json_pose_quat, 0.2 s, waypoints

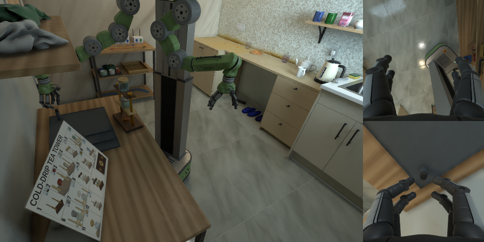R 535 -461 119, 0 0 -100, 90 44 0, 35, tips 19 -26 147, 18 25 147, -18 25 147, -18 -25 147. L 54 463 238, 0 0 -100, 67 -74 0, 126, tips 18 74 147, 18 -74 147, -18 -74 147, -18 74 147. Base. Camera 1018 765 791, -71 -42 -57, -54 84 7
{"right": {"position": [0.535, -0.461, 0.119], "rotation": [0.001, 0.527, 0.850, 0.000], "gripper": 0.035, "thumb": [0.019, -0.026, 0.147], "index": [0.018, 0.025, 0.147], "middle": [-0.018, 0.025, 0.147], "ring": [-0.018, -0.025, 0.147]}, "left": {"position": [0.054, 0.463, 0.238], "rotation": [0.000, 0.933, 0.361, -0.001], "gripper": 0.126, "thumb": [0.018, 0.074, 0.147], "index": [0.018, -0.074, 0.147], "middle": [-0.018, -0.074, 0.147], "ring": [-0.018, 0.074, 0.147]}, "base": [0.000, 0.000, 0.000]}

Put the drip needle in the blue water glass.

{"right": {"position": [0.535, -0.462, 0.115], "rotation": [0.003, 0.546, 0.838, -0.003], "gripper": 0.034}, "left": {"position": [0.054, 0.463, 0.237], "rotation": [-0.002, 0.934, 0.357, -0.001]}}
